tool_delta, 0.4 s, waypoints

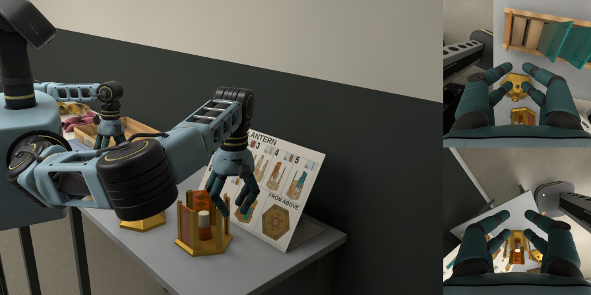R 25 433 801, 0 100 0, -97 0 -25, 22, tips 18 -19 131, 19 20 131, -19 19 131, -19 -19 131. L -366 535 1320, -5 100 -7, 65 9 76, 14, tips 19 15 131, 19 -15 131, -19 -15 131, -19 15 131. Base. Camera 704, 0 35 94, 100 -1 0

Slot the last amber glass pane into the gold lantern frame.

R500500500500500500499t500500500i500500500m500500500r500499500 L563488503502504518499t500501500i500500500m500500500r500500500 B500500500
